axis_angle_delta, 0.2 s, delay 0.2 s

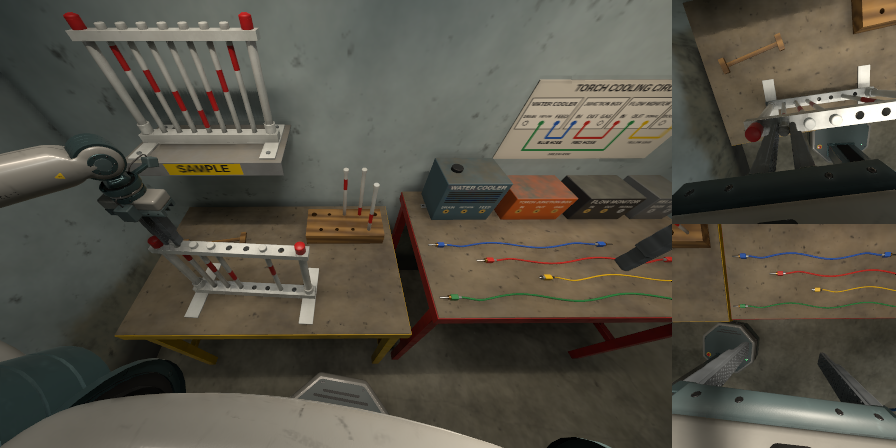R 411 -536 481, 0 0 -100, 0 -100 0, 128. L 426 515 328, -1 0 -100, 10 -99 -1, 20. Base. Camera 130 12 827, 64 10 -76, 15 -99 0

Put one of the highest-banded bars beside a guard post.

right position: 0.0 0.0 0.0
left position: 0.0 0.0 -1.6; gripper: 0.0
base: 0.0 0.0 0.0
